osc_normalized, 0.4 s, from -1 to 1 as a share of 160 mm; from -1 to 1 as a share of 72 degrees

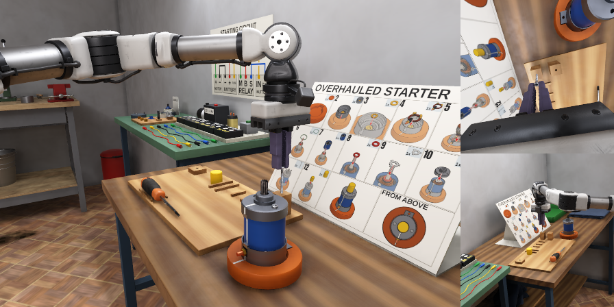R 768 -252 121, 0 -1 -100, -95 31 0, 8. Camera 241 -568 298, 74 63 -25, 64 -77 -2

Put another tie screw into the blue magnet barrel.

[0.004, -0.002, 0.207, 0.000, 0.000, 0.000, 1.00]
